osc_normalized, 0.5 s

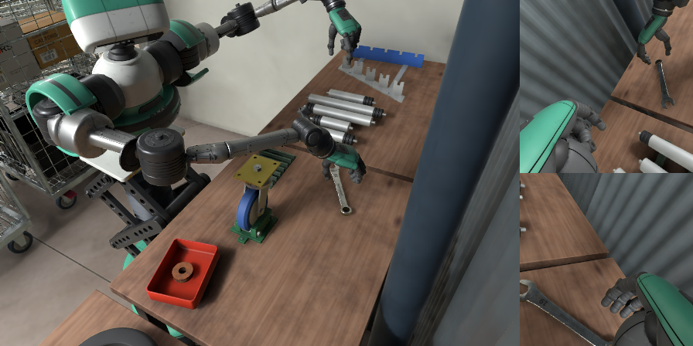R 609 156 96, -7 14 -99, 77 63 3, 52, tips 15 13 124, 21 80 125, 4 80 125, -13 80 122, -28 82 109. L 468 472 287, -1 0 -100, -86 50 1, 48, tips 15 -4 123, 15 -90 124, 6 -44 74, -10 -40 66, -22 -39 59. Base. Camera 852 -610 772, -42 64 -64, 86 51 -6

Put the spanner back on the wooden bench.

[-0.002, -0.184, 0.383, 0.000, 0.000, 0.000, -0.08, 0.000, 0.000, 0.000, 0.000, 0.000, 0.000, 0.000, 0.000, 0.000, 0.000, 0.000, 0.000, 0.000, 0.000, 0.000, 0.000, 0.000, 0.000, 0.000, 0.000, 0.000, 0.02, 0.000, 0.000, 0.000, 0.000, 0.000, 0.000, 0.000, 0.000, 0.000, 0.000, 0.000, 0.000, 0.000, 0.000, 0.000, 0.000, 0.000, 0.000]
